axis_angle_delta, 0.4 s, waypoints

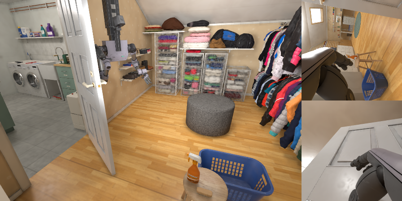R 454 -350 1271, 77 -64 2, -9 -8 99, 96, tips 15 -12 123, 26 104 125, 5 107 125, -16 106 122, -40 103 103. L 305 325 805, 64 34 -69, -60 78 -17, 96, tips 15 12 123, 26 -105 124, 5 -106 125, -16 -106 122, -40 -102 103. Base. Camera 1985 -699 1394, -78 48 -40, 53 85 -2

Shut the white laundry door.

right position: 0.8 -3.3 0.1; rotation: -0.21 0.45 -0.87 14.5; thumb: 0.0 0.0 0.0; index: 0.0 0.2 0.0; middle: 0.0 0.0 0.0; ring: 0.0 0.0 0.0; little: 0.0 -0.1 0.0
left position: 0.0 0.0 -0.1; rotation: -0.82 0.24 0.51 0.1; thumb: 0.0 0.0 0.0
base: 0.0 0.0 0.0
